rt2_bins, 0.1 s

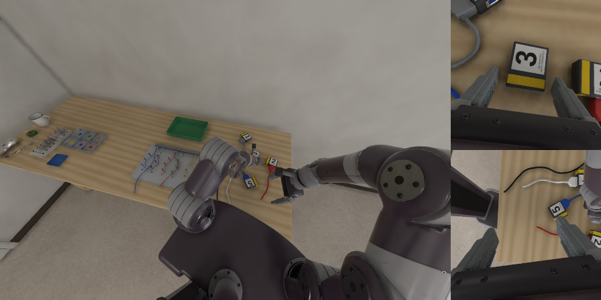R 303 -16 1115, -14 40 -90, 86 50 9, 94. L 591 159 829, 65 7 -76, 11 -99 0, 86. Base. Camera 5 38 1719, 50 30 -82, 51 -86 0

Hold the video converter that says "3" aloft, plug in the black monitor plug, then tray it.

0 128 128 128 128 128 128 0 128 128 127 128 128 128 130 128 128 128
